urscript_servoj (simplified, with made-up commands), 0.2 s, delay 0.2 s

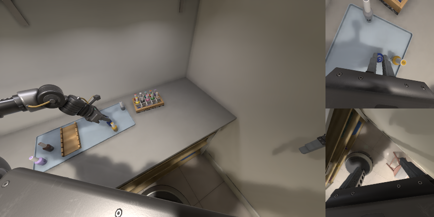R joints -15 116 12 120 -73 19 129, 364 -518 229, 0 0 -100, 0 -100 0, 110. L joints 79 78 -94 116 -51 -9 -92, 469 427 72, 36 -25 -90, -57 -82 0, 16. Torso joints 720. Base. Head 10 48. Camera 128 14 614, 66 12 -74, 17 -98 0
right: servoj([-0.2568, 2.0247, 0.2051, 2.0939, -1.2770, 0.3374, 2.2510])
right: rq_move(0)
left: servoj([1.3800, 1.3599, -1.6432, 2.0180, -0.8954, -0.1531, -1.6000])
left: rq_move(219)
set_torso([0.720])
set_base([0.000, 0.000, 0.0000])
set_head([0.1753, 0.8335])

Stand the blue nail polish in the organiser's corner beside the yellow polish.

right: servoj([-0.2569, 2.0242, 0.2045, 2.0929, -1.2770, 0.3372, 2.2498])
left: servoj([1.4886, 1.3686, -1.5621, 2.0670, -1.0631, -0.0887, -1.5085])
left: rq_move(254)
set_base([0.000, 0.000, 0.0001])
set_head([0.1743, 0.8335])
